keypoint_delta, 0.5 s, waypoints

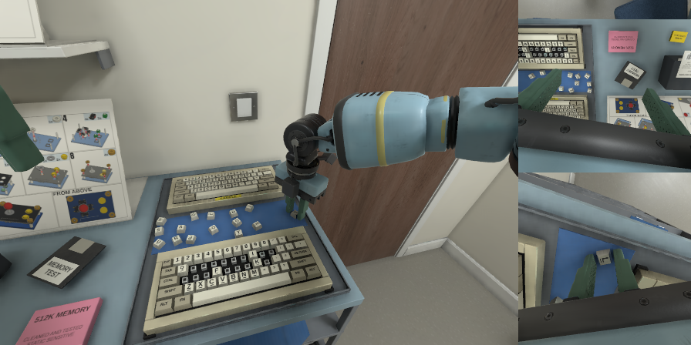R 92 377 372, 0 100 0, 70 0 -72, 25. L -262 87 153, 0 100 0, -100 0 0, 110. Camera 401, 0 57 82, 100 0 0

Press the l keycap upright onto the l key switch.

R499501500512499489491499511 L500500500
